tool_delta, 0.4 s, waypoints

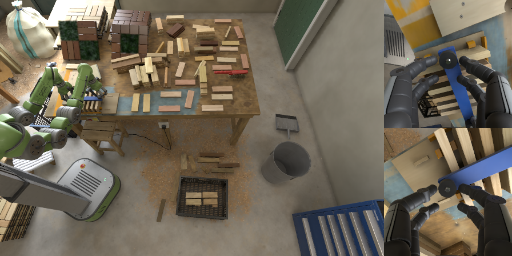R -645 1237 892, 0 100 0, -92 0 38, 34, tips 18 -25 147, 18 25 147, -18 24 147, -18 -24 147. L -839 1239 864, 1 100 0, 31 0 95, 35, tips 19 25 147, 18 -26 147, -18 -24 146, -18 24 147. Base. Camera 2091, 1 89 45, 100 -2 0

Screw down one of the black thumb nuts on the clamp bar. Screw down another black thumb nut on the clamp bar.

R508515500500500386500t500500501i500500500m500500500r500499500 L510516500500500386501t500501499i500500500m500500500r500500500 B500500500
